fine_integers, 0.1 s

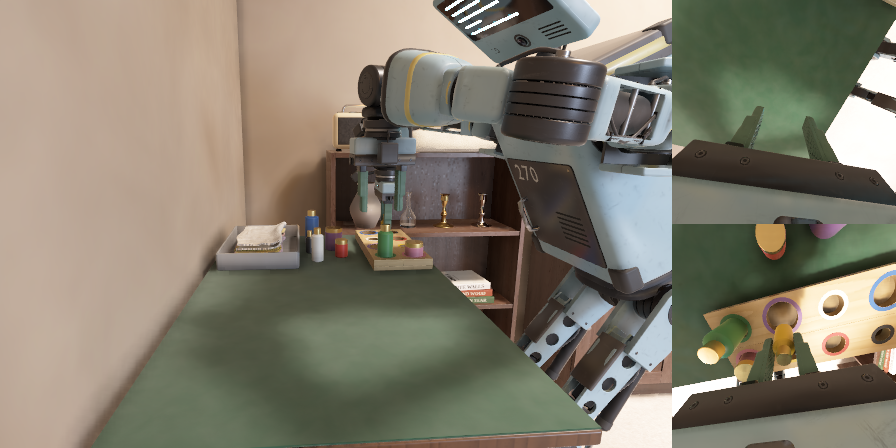R 412 -222 95, 0 0 -100, 0 -100 0, 27. L 498 153 212, 0 -1 -100, -99 -10 0, 55. Base. Camera 643 915 338, -8 -98 -21, -100 8 0
41198,-22244,9491,31371,-48,30,2678,49828,15284,21193,23262,-21020,24,5520,0,0,0

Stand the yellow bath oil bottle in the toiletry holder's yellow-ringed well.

38318,-22321,9508,31372,-49,-20,2425,49836,15276,21205,23267,-21026,23,5520,6,-8,0
